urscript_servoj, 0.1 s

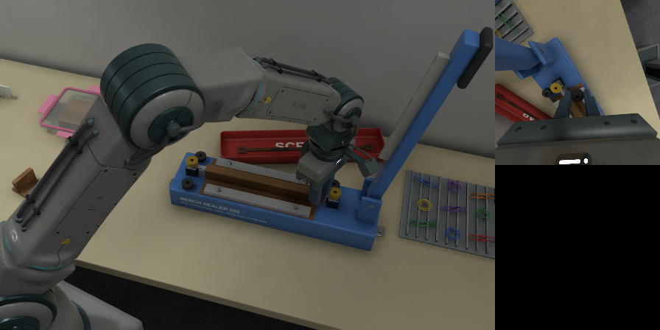R joints 42 34 12 92 -9 55 -102, 518 -303 130, 0 -1 -100, -97 25 0, 24. Torso joints 497. Base. Camera -138 -466 951, 60 29 -75, 45 -89 2
servoj([0.7345, 0.5914, 0.2161, 1.6016, -0.1543, 0.9616, -1.7888])
rq_move(200)
set_torso([0.497])
set_base([0.000, 0.000, 0.0000])

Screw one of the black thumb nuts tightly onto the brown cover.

servoj([0.7977, 0.5829, 0.3265, 1.6406, -0.2253, 0.9485, -2.1592])
rq_move(255)
